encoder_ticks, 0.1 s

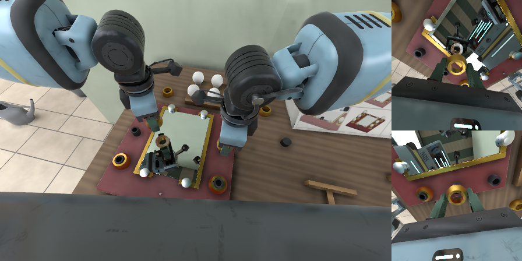R joints 132 27 -101 123 -84 80 15, 385 -72 883, 0 0 -100, 98 -19 0, 47. L joints 130 37 -96 117 96 -86 10, 438 129 904, 1 0 -100, -94 -34 -1, 47. Torso joints 354. Base. Camera 201 3 1239, 52 2 -85, 4 -100 0
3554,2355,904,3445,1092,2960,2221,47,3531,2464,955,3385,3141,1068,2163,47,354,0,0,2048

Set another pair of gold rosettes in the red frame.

3558,2348,882,3445,1081,2938,2223,37,3534,2567,939,3418,3130,1065,2164,37,353,0,0,2048
